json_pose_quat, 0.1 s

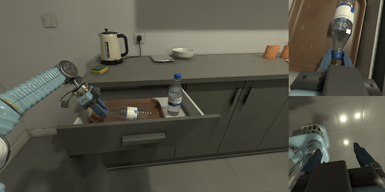R 230 -434 201, 0 0 -100, 0 -100 0, 94. L 558 111 71, -1 -53 -85, -100 -6 4, 31. Camera 62 -11 421, 87 -10 -49, -11 -99 0
{"right": {"position": [0.230, -0.434, 0.201], "rotation": [0.000, -1.000, 0.000, 0.001], "gripper": 0.094}, "left": {"position": [0.558, 0.111, 0.071], "rotation": [0.205, 0.702, -0.656, 0.187], "gripper": 0.031}}

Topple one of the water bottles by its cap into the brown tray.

{"right": {"position": [0.230, -0.433, 0.201]}, "left": {"position": [0.561, 0.122, 0.040], "rotation": [0.169, 0.708, -0.667, 0.156], "gripper": 0.025}}
